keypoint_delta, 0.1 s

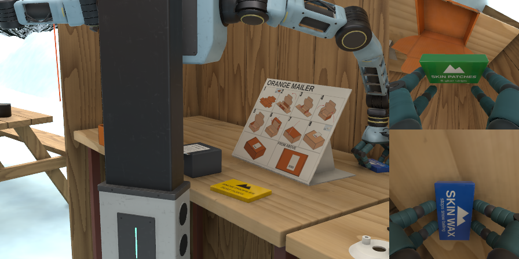R 570 423 1446, 0 100 0, -97 0 -25, 50, tips 19 -33 116, 19 34 117, -19 34 117, -19 -33 117. L -270 52 1747, 28 89 35, -78 0 63, 85, tips 19 50 131, 19 -51 131, -19 -38 132, -19 39 132. Base. Camera 1289, 0 20 98, 100 0 0

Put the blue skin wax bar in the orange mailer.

R501502500508501502491501498t500496504i500504504m500504504r500496504 L502499500511501491488501510t500488500i500519500m500506499r500494500 B500500500
